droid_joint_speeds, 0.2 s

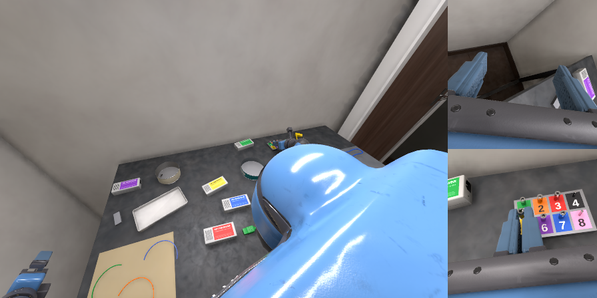R joints 77 41 58 46 -65 121, 376 -864 59, 75 -35 -56, -43 -90 0, 8. L joints 6 0 135 0 -80 -146, 549 263 130, 81 8 -58, 40 -80 45, 94. Torso joints 560. Base. Head -46 41. Camera 88 -61 694, 52 -54 -66, -72 -69 0

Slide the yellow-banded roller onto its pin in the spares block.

[0.00, 0.01, -0.09, 0.01, 0.09, -0.01, 1.00, 0.00, 0.00, 0.00, 0.00, 0.00, 0.00, 0.00, 0.000, 0.000, 0.000, 0.00, 0.00, 0.00]
